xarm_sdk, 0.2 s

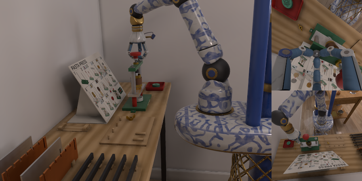R 429 -294 1026, 0 -1 -100, 3 100 -1, 17, tips 0 -18 133, 15 8 133, -12 7 133. Base. Camera 207 1108 1273, 17 -94 -29, -99 -16 -5
arm.set_servo_cartesian([428.9, -294.3, 1026.0, -179.7, 0.2, 178.2])
arm.set_gripper_position(104)
arm.move_thumb(0.0, -18.5, 132.9)
arm.move_index(14.8, 8.3, 132.6)
arm.move_middle(-12.5, 7.4, 132.7)
base.move(0.0, 0.0, 0.0)

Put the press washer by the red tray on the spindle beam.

arm.set_servo_cartesian([429.0, -294.3, 1019.8, -179.7, 0.2, 178.2])
arm.set_gripper_position(16)
arm.move_thumb(0.0, -15.6, 131.3)
arm.move_index(10.9, 6.4, 130.0)
arm.move_middle(-8.3, 5.1, 130.2)
base.move(-0.1, 0.0, 0.0)
